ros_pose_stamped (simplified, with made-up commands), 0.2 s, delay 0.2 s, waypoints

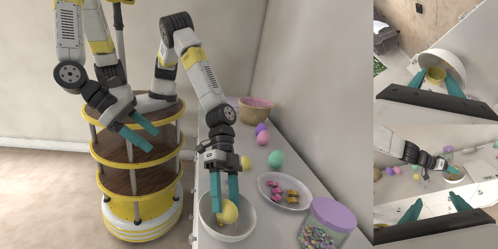R 540 -228 190, 54 55 -64, 71 -71 -1, 81. L 786 -160 73, 58 -50 -64, 24 86 -45, 56. Camera 961 -473 474, -66 61 -44, 66 75 4
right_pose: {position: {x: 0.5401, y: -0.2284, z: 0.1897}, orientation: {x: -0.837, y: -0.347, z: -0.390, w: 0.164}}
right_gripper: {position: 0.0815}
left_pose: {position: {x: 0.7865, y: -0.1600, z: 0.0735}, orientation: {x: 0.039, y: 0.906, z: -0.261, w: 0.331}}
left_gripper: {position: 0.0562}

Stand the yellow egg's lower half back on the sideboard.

right_pose: {position: {x: 0.5403, y: -0.2279, z: 0.1896}, orientation: {x: -0.839, y: -0.346, z: -0.388, w: 0.163}}
left_pose: {position: {x: 0.7935, y: -0.1580, z: 0.0815}, orientation: {x: -0.174, y: 0.890, z: -0.330, w: 0.261}}
left_gripper: {position: 0.0467}
